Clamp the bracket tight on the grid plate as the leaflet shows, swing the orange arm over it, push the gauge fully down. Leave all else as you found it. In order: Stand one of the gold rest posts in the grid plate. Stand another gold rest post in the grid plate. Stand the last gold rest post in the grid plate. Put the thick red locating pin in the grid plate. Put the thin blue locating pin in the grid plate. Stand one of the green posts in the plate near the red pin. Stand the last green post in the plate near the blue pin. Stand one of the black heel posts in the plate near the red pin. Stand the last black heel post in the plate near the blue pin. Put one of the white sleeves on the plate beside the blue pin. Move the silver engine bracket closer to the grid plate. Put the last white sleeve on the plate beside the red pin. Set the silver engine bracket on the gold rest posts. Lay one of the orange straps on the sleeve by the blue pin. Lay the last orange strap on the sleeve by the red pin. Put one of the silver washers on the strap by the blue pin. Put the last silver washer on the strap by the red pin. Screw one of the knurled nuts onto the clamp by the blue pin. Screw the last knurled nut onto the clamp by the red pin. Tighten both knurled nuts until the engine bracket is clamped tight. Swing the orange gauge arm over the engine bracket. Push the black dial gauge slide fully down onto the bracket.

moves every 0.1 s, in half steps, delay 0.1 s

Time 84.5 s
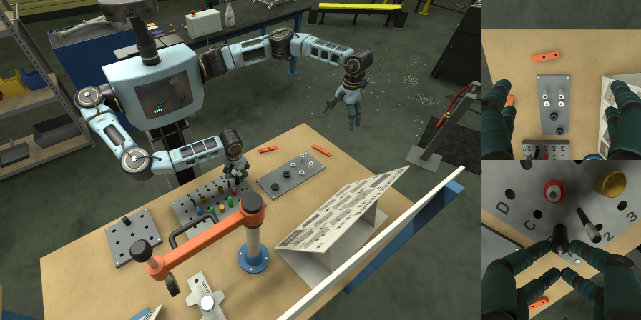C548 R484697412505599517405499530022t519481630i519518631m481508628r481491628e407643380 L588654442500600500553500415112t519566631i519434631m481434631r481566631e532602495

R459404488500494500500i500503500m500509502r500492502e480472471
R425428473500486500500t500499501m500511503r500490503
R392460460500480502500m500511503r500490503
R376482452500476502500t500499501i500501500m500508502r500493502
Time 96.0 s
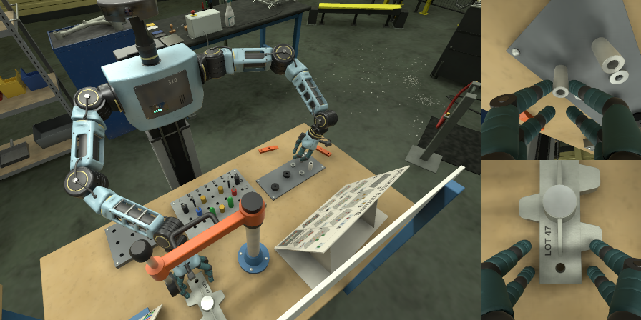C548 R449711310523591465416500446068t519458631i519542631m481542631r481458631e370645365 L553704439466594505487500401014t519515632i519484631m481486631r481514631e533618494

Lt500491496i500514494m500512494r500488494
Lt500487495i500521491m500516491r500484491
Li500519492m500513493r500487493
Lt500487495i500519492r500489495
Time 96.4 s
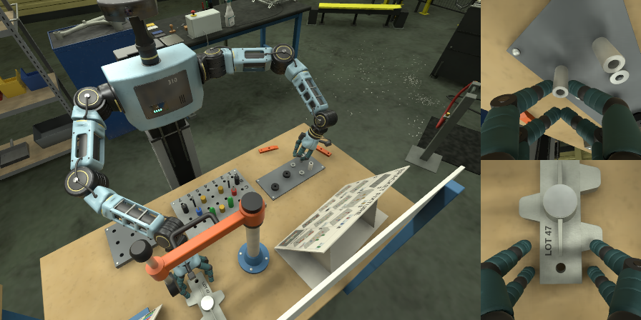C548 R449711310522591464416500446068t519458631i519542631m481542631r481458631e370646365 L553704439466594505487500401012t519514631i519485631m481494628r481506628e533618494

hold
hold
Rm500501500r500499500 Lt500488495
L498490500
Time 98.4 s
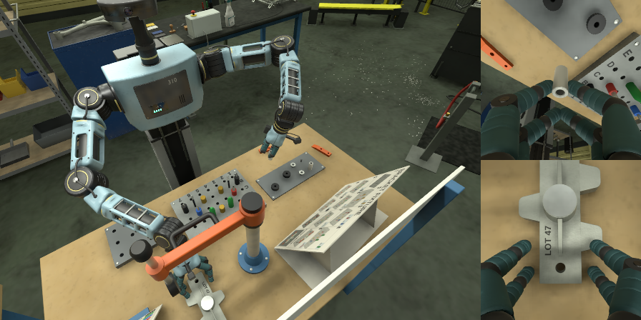C548 R449711310523591465416500446068t519458631i519542631m481542631r481457631e370646365 L511676419468594510471500404012t519513630i519485631m481494628r481506628e533608490

L371494441500512502500e483478407
L371494441500512502500
Rr500501500 L371496443498512502500
L371496443498514502500
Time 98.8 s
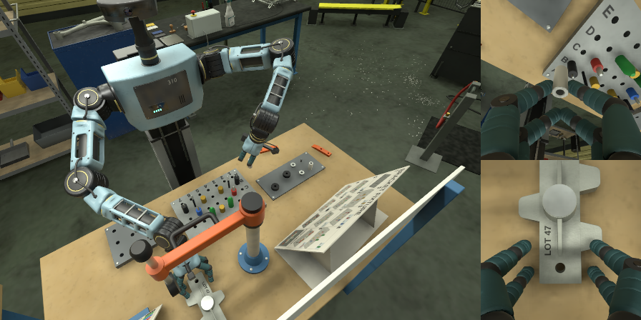C548 R449711310523591465416500446068t519458631i519542631m481542631r481457631e370646365 L490675409469594513464501407012t519513630i519485631m481494628r481506628e531605475

L371496443498514502500
L371496441500514502500
L371496441500512502500e436498396
L371496441498512502500e428500399
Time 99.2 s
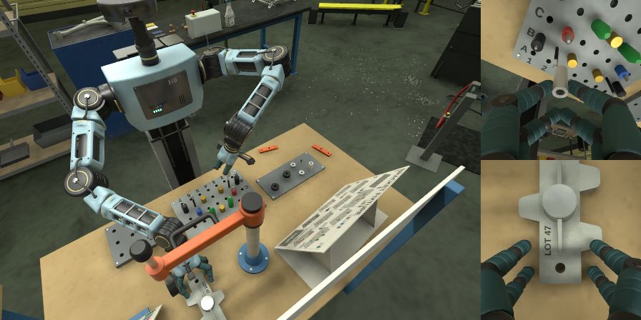C548 R449711310523591465416500446068t519458631i519542631m481542631r481457631e370646365 L470675399470594516456501410012t519513630i519485631m481494628r481506628e524604458

L371496441498512502500e419500404
L376496446498512502500
L386498449498512502500
Rr500502499 L403508458498510502500
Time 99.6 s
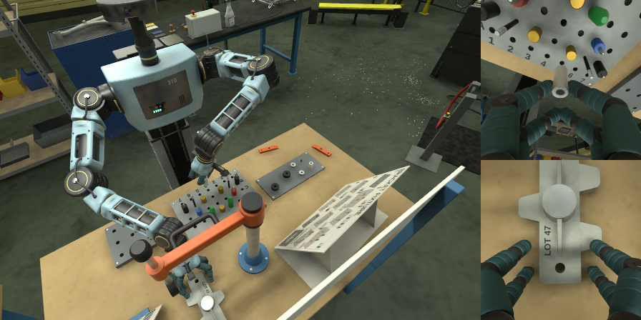C548 R449711310523591465416500446068t519458631i519542631m481542631r481457631e370646365 L449674389471594518450501414012t519513630i519485631m481494628r481506628e511603441

L424520467498508502500
Rm500501500 L450530481i500520491
Rr500499500 L471534490
L488526498
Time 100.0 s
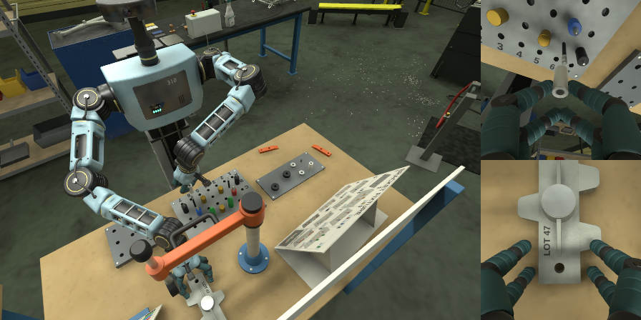C548 R449711310522591464416500446068t519458631i519542631m481541631r481459630e370646365 L437677384472594519446501416012t519513630i519485631m481494628r481506628e500606432

L496514501
hold
L500502502
hold
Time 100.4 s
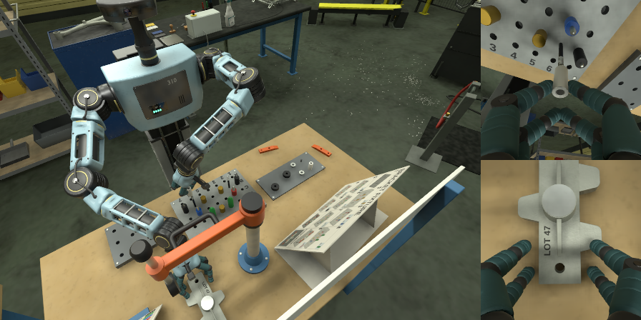C548 R449711310522591464416500446068t519458631i519542631m481541631r481458631e370646365 L436680384471594518446500416012t519513630i519485631m481494628r481506628e498608431

hold
Rm500502501
hold
L504500503
hold
Rm500502500 L504500503
hold
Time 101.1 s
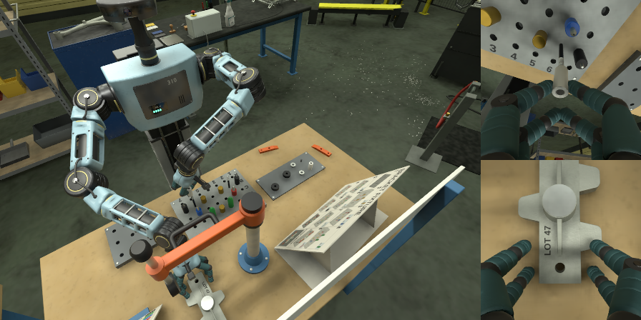C548 R449711310522591464416500446068t519458631i519542631m481542632r481458631e370646365 L436680384471594518446500416012t519513630i519485631m481494628r481506628e499608431

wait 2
L500500502503500496500
L500502500503500494500
L500506500503500494500
L500508500
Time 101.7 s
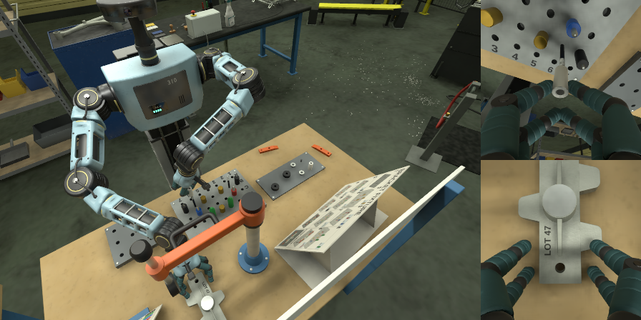C548 R449711310522591464416500446068t519458631i519542631m481542631r481458631e371646365 L437680384472594519446501416012t519513630i519485631m481494628r481506628e498608431

L500512502
L500512502
L500510502
hold
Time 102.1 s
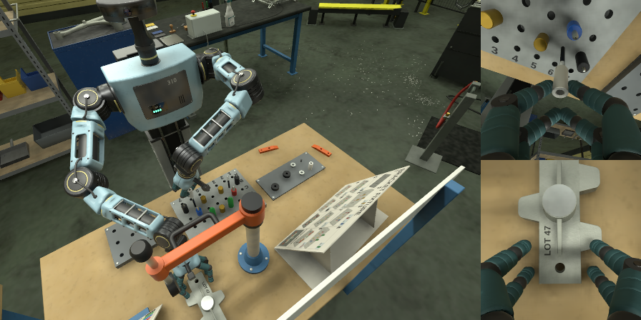C548 R449711310522591464416500446068t519458631i519542631m481542631r481458631e371646365 L437682383474594520446503416012t519513630i519485631m481494628r481506628e497609430

hold
Rm500502500
Rm500502499
hold
L502506502
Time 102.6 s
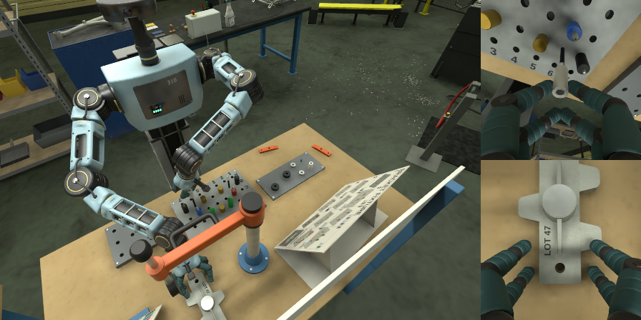C548 R449711310522591464416500446068t519458631i519542631m481542631r481458631e370646365 L437683383474595520446503416012t519513630i519485631m481494628r481506628e497610430

Rm500502500 L502524502
L502542502
L499556504
L500562502
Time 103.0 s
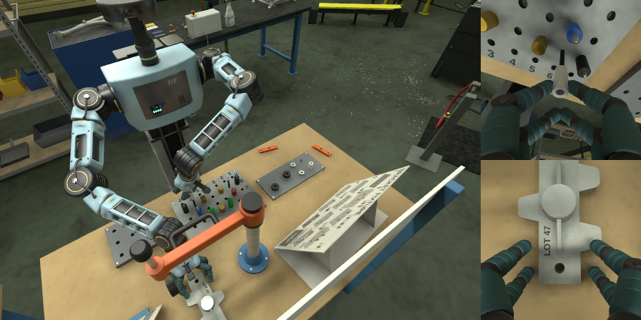C548 R449711310523591465416500446068t519458631i519542631m481543630r481458631e370646365 L437686383474594520446503416012t519513630i519485631m481494628r481506628e497611430

Rr500501501 L500560502
L500552502
Rm500500501 L502540502
L499528504
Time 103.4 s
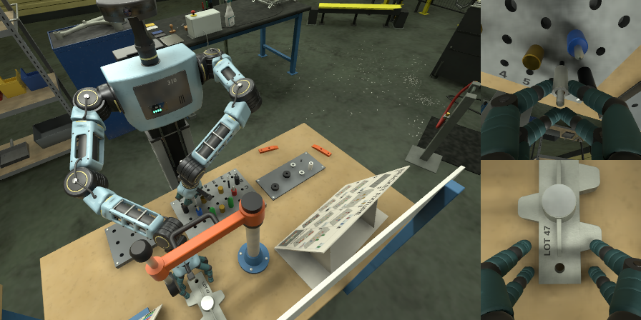C548 R449711310523591465416500446068t519458631i519542631m481543631r481458631e370646365 L437697383474594520446503416012t519513630i519485631m481494628r481506628e495617429

Rm500499501
L502506502
Rm500498500
hold
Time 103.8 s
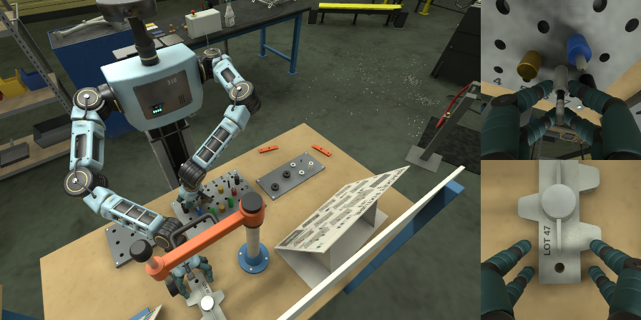C548 R449711310523591465416500446068t519458631i519542631m481543631r481458631e370646365 L437700383474594520446503416012t519513630i519485631m481494628r481506628e495619428

Rr500501500
Rt500503500i500497500m500496500r500503500 Lt500491497i500518492m500509496r500491496
Rt500511500i500488500m500488500r500511500 L500498502t500496498i500508497m500504498r500496498
Rt500511500 L500496502t500501500i500499500m500499500r500501500
Rt500512500i500488500m500488500r500511500 L500476502t500503500i500497500m500497500r500503500
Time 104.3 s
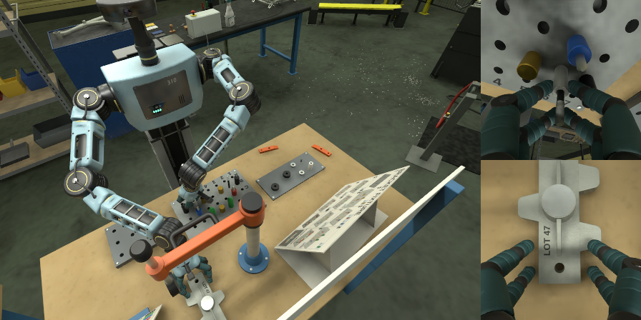C548 R449711310523591465416500446062t519461631i519539631m481542631r481459631e370646365 L437700383474595520446503416012t519514631i519485631m481494628r481506628e495619428

Rt500505500i500495500m500488500r500512500 L500452502t500504500i500495500m500496500r500505500
R499502504t500506500i500495500m500495500r500500499 L503418505t500506500i500494500m500491501r500509501
Rt500501500i500499500m500499500r500501500 L507394505t500504500i500496500m500490502r500510502
R495502505t500507498i500489498m500489498r500511498 L538402516i500498500m500491502r500509502
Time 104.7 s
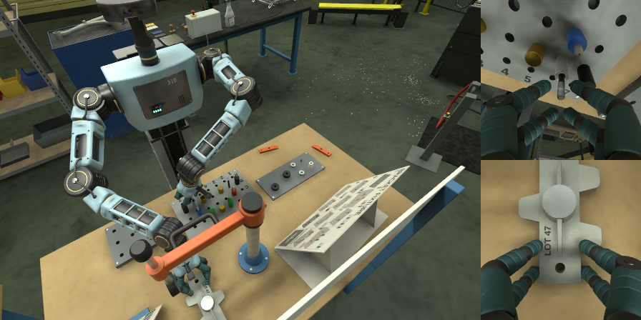C548 R449711310523591465416500446040t519473632i519528631m481532631r481465632e370645365 L437691383474595519446502416023t519519631i519480631m481488629r481512629e496615429

R493502509500498500500t500516495i500475492m500474493r500528493 L577428529m500494502r500506502e561454543
R483502518500496500500t500525489i500463482m500461484r500541484 L609462544r500504501e578466560
R476502527500492500500t500519492i500471485r500540485 L626482550m500498501
R465502535500488500500t500488504i500517505m500494500r500510500 L632494553
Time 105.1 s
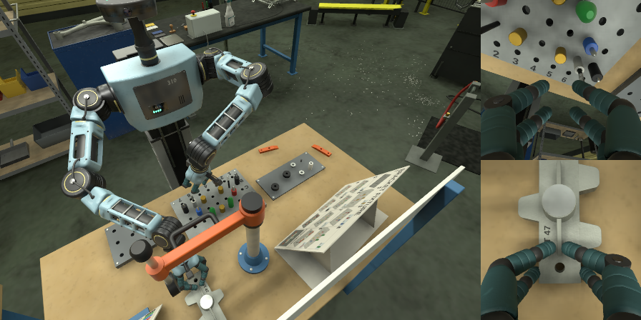C548 R448711311523591465416500445000t519491625i519503623m481530631r481467631e369646365 L449680388474595519446502416025t519520631i519479631m481481631r481519631e505607436

R454502542500486500500i500523509m500493500r500511500 L634498553m500499500
R447502547500484500500m500491500r500513499 L634500553502500500500
R440502550502482500500m500489500r500515499 L636500552m500499500
R440504552502482500500m500487499r500516498 L636502554
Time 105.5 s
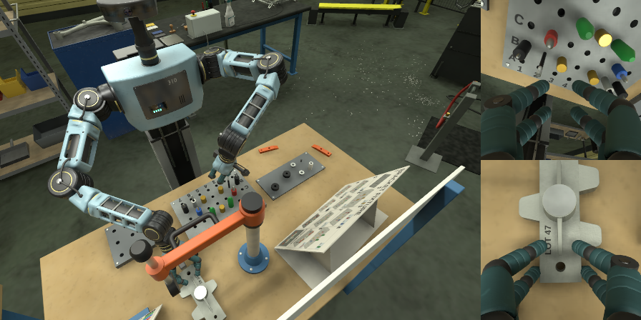C548 R442711317526590466420500439028t519477631i519520630m481532632r481467632e358645365 L469679395473595519446501416025t519520631i519479631m481480631r481520631e519606449

R438504554502480500500m500485498r500517497 L636500552
R440504552502482500500m500484497r500518497 L634502553500502500500e537506578
R442504550502482500500m500482497r500519496 L634502551e530504573
R451504544502484500500m500481496r500521496 L634500553e523504564
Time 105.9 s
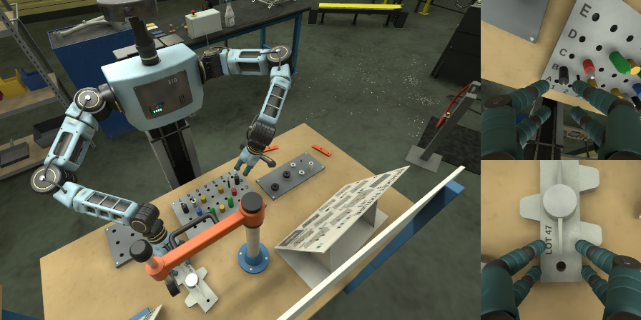C548 R431711326530590469428500430034t519475631i519525631m481533632r481468632e345643367 L495680404472594519446501416025t519520631i519479631m481480631r481520631e527607464

R458504538502486502500m500479496r500522495 L634500551502500500500
R468504528502490500500m500478495r500523494 L634500551
R475504521m500476494r500524494 L634502551
R484504514502496500500m500475494r500525493 L636502554
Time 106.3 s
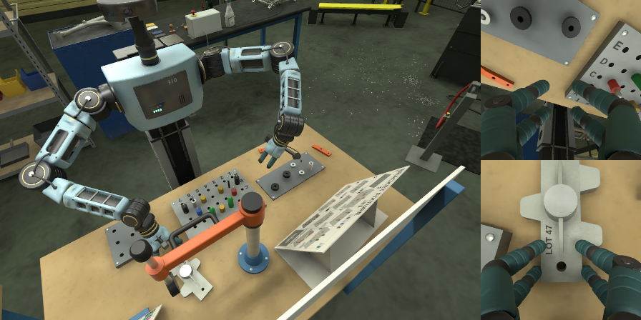C548 R425711332532590471434500425034t519475631i519525631m481533632r481468632e337641369 L517679412471594518446500416025t519520631i519479631m481480631r481520631e531608476

Rm500474493r500526493 L636500554500502500500
Rm500473492r500527492 L634500553
Rm500471492r500528491 L634500553e502506502
Rm500470491r500529491 L630510551
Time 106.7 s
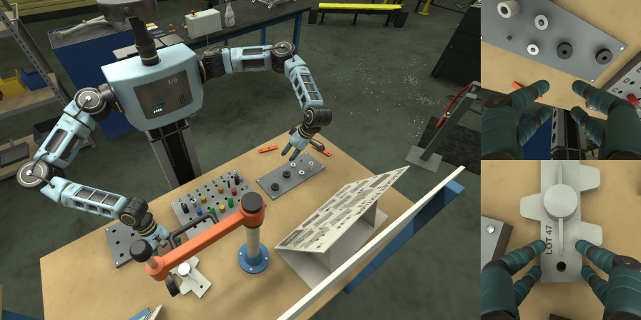C548 R424711333532590472435500424034t519475631i519525631m481533632r481468632e335640370 L540680421471594518446499416025t519520631i519479631m481480631r481520631e533610482

Rm500469490r500531490 L624524548500500498500
Rm500468489 L592554537
Rm500467489r500532489 L555586524
Rm500466488r500533488 L523600511
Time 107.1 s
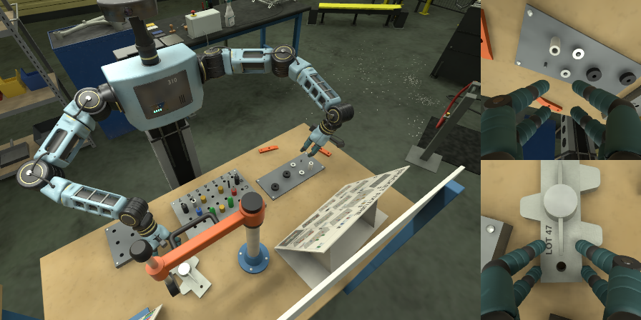C548 R424711333532590472435500424034t519475631i519525631m481532632r481468632e335640370 L559685428470594518446499416025t519520631i519479631m481480631r481520631e532613479

Rm500464487r500534487 L505598507
Rr500535486 L499580504
Rm500462486r500536486 L497562504
Rm500461485r500537485 L498538502
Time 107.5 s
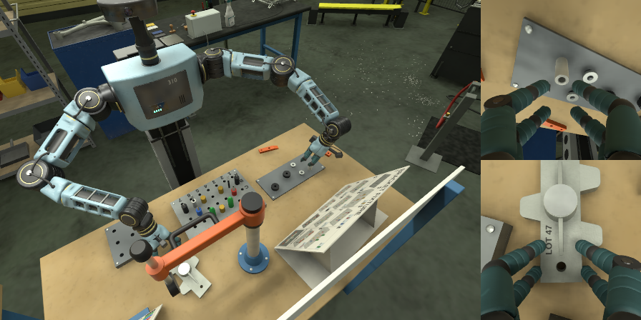C548 R424711333532591472435500424034t519475631i519525631m481532632r481469632e335640370 L561699429470594519446500416025t519520631i519479631m481480631r481520631e531621474

Rm500460484r500538484
Rm500459483r500539484
Rm500458483r500540483 L498500502
Rm500458482
Rm500457482r500541483
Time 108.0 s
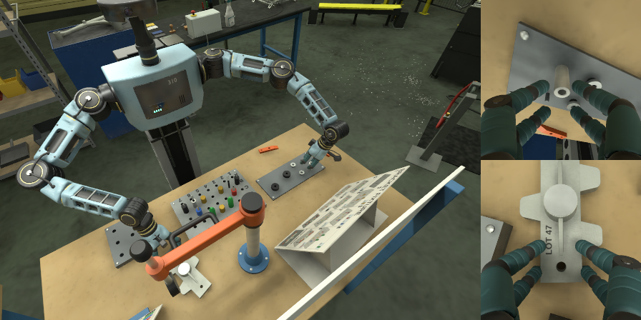C548 R424711333532591472435500424034t519475631i519525631m481532632r481469632e335640370 L561704429471594519446500416025t519520631i519479631m481480631r481520631e531623473

Rm500456481r500542482
hold
Rr500543481 L496498501
Rr500544481
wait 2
Rt500490500i500510500m500463486r500536486 L496498499t500496500i500505500m500504500r500496500
R498500502m500464486r500535486
R498494502m500465486r500534486 Lt500496500m500504500
R498484502m500466487r500533487 L496498499t500496500i500505500m500504500r500496500
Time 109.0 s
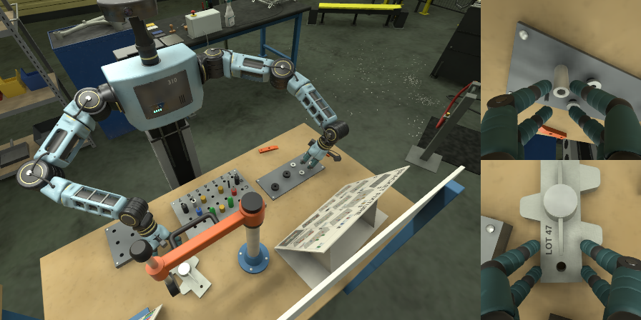C548 R424711333532591472435500424049t519467631i519532631m481532632r481469632e335640370 L561704429471594518446500416018t519517631i519483631m481482631r481517631e531623473

R500466500r500533487 Lt500496500i500505500m500504500r500496500
R505452497500500500500m500467487r500532487 Lt500498500i500502500m500504500r500496500
R516446484505500507500m500468488r500532488 Lt500501500i500500499m500504500r500496500
R532450472512500516500m500469488r500531488 Lt500499500i500503499m500501500r500501500
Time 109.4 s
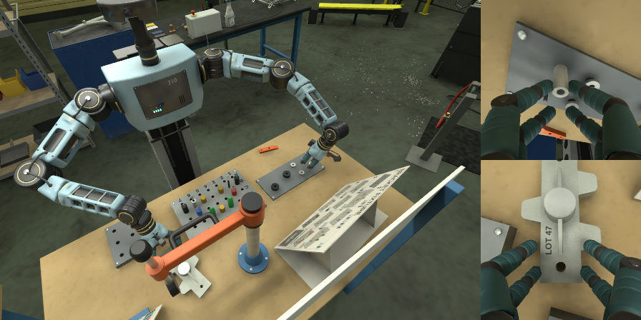C548 R424706332532591473435500424053t519465631i519534631m481531631r481468631e335639370 L560704428471594519446500416015t519515631i519484632m481487631r481513631e531623473

R549462456522500527500 Lt500494498i500510496m500506497r500494497
R560474450529500534500m500470489r500531489 Lt500489496i500517494m500513494r500487494
R559490452528500530500m500471489r500530489 Lt500486494i500521491m500517492r500483492
R549502465521500523500 Lm500513494
